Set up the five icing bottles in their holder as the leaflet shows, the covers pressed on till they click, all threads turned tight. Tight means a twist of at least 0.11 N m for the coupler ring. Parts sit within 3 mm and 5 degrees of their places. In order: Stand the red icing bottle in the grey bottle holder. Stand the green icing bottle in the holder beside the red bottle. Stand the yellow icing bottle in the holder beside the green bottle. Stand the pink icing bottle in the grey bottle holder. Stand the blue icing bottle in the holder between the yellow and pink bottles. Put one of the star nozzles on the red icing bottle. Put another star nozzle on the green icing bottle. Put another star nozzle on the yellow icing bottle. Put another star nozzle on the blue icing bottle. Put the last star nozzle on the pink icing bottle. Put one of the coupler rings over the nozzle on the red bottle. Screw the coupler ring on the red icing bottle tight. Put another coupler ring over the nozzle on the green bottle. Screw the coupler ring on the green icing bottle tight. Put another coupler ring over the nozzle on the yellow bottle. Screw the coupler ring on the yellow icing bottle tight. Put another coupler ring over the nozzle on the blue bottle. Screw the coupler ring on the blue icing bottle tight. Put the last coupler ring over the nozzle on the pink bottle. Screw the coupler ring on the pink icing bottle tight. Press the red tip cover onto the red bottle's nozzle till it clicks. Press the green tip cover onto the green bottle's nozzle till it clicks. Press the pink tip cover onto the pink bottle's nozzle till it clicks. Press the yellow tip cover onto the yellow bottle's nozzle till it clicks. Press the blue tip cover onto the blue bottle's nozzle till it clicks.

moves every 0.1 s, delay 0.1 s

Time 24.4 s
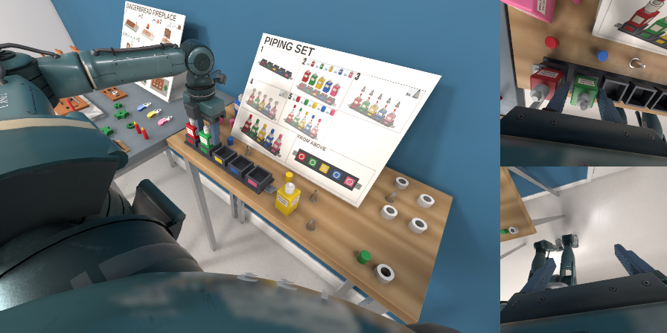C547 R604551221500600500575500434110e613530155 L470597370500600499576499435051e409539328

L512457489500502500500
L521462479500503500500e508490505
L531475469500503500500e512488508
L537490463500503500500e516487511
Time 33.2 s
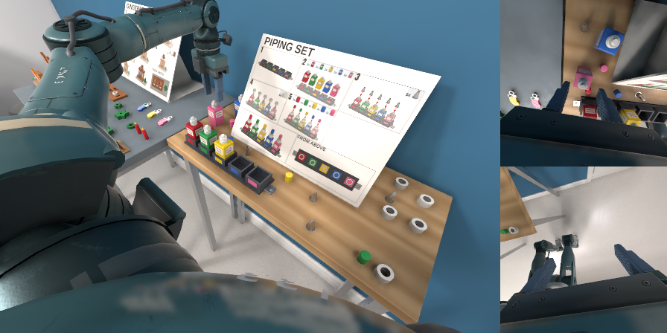C547 R604552221501600500575500434110e613530155 L471584406501600499569499428051e433532342

hold
L500509500
L500519500500502500500
L499529499500503501500
L499531499501503501500
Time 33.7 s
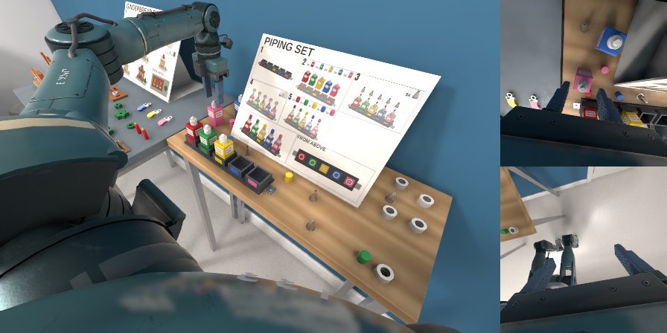C547 R604552221500600500575500434110e612530155 L471588406501600499569499427051e433534342

L499525500
L499516500500501500500
L500508500
hold
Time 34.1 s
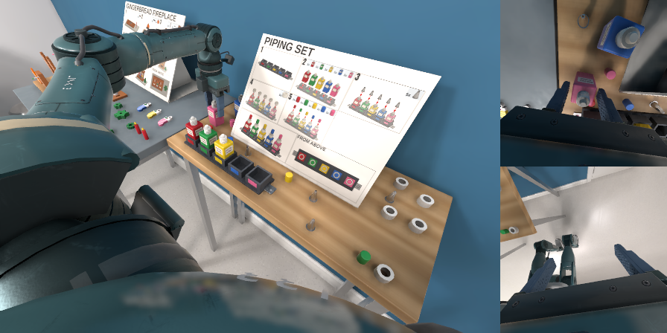C547 R604552221501600500575500434110e613530155 L470598406500600500567500425051e433537342

hold
hold
L500500500500500500484
hold
hold
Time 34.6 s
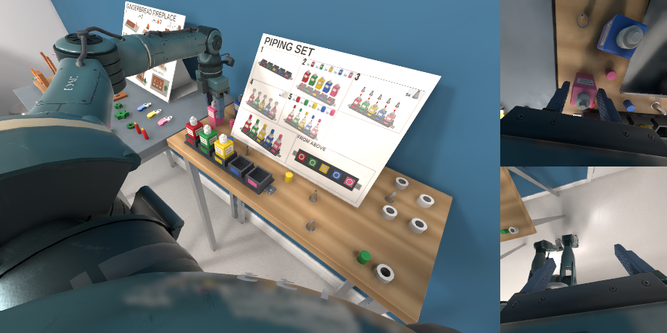C547 R604552221501600500575500434110e613530155 L471599406500600500566500425047e433537342

hold
L500492499
L501477499500500500497
L504461495500499499500e495484496
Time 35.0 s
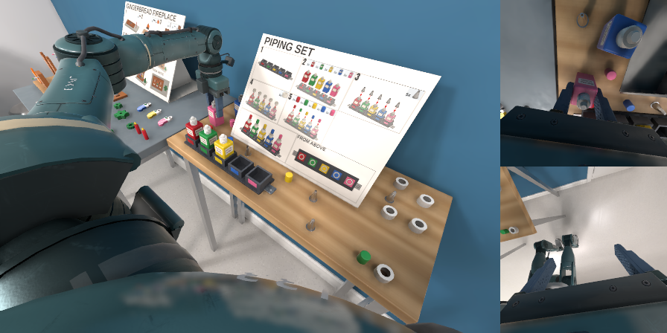C547 R604552221501600500575500434110e613530155 L471598406500600500566500425037e433537342

L508451487500498500500e493482495
L512453476500497500500
L518462466
L522474457500498500500
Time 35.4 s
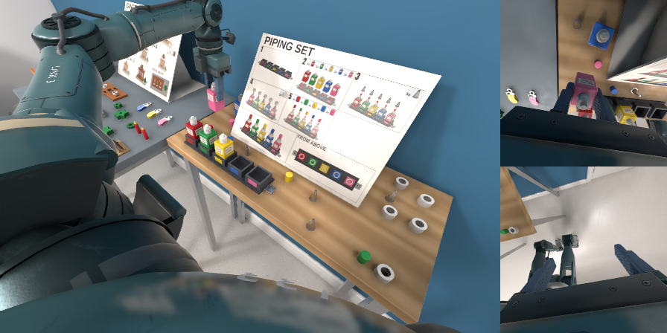C547 R604551221500600500575500434110e613530155 L474580401500600500568500427037e430531340

L525486452500497500500
L526495449
L526499448499498500500
L527500447499497500500e497496498
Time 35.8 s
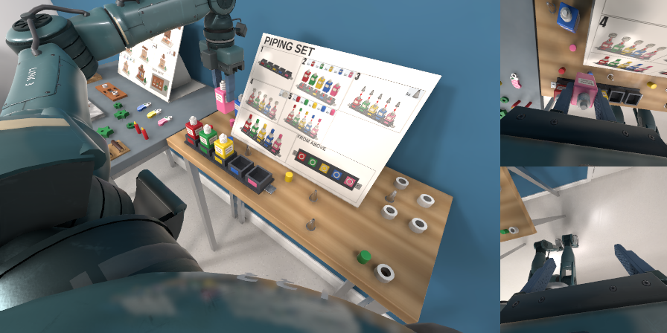C547 R604551221500600500575500434110e613530155 L483573381500600500570500429037e424530338

L527501448
L527502448499498499500
L527506448499498499500
L526513449499497499500
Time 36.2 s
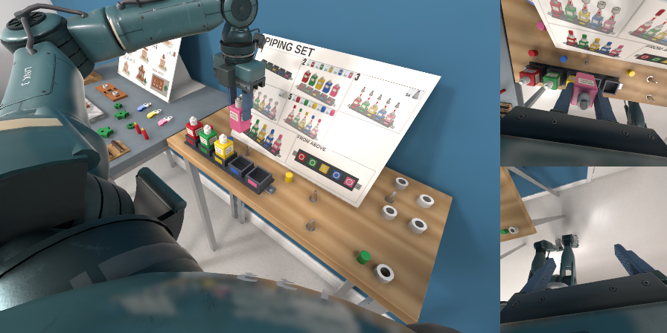C547 R604552221501600500575500434110e612530155 L494573360500600500573500431037e424530338

L523524454
L518532464499498500500
L511534479
L505526491e504502502
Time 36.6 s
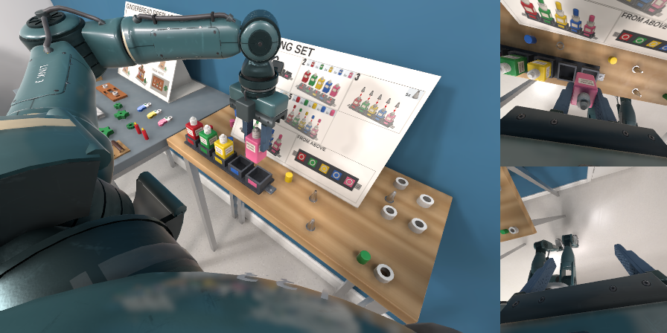C547 R604552221500600500575500434110e612530155 L503582342500600500575500434037e429530340

L501513497e500499500
L501503499
hold
L500500500
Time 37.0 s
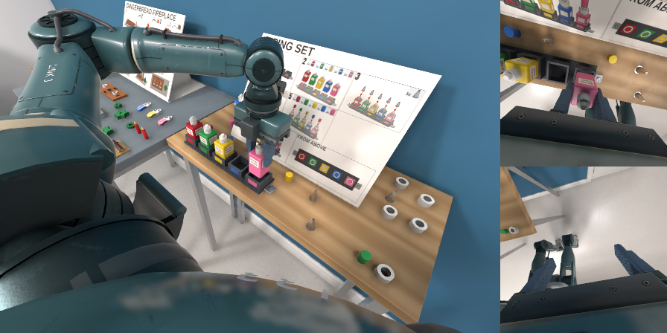C547 R604551221500600500575500434110e613530155 L505589339500600500575500434037e430530341

L500503500
L500509500499499500500
L500514500
L499516500
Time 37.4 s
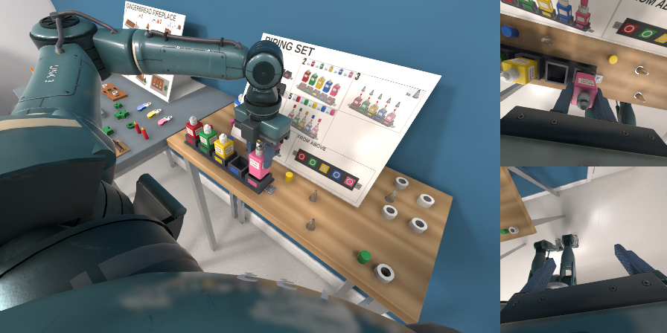C547 R604551221501600500575500434110e613530155 L505590339500600499576499435037e430531341

L499515500
L500512500
L500508500
L500504500
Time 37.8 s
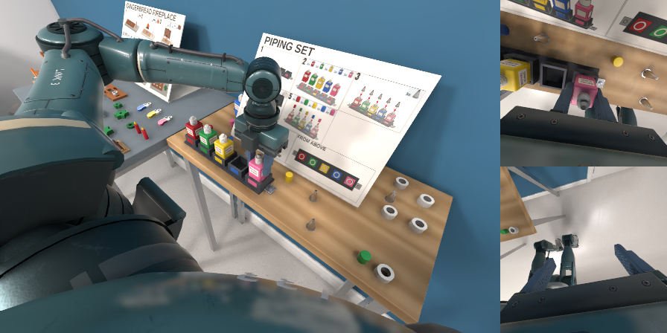C547 R604551221501600500575500434110e613530155 L505597339500600499576499435037e431533341

hold
hold
L500500500
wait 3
L500500500500500500514
hold
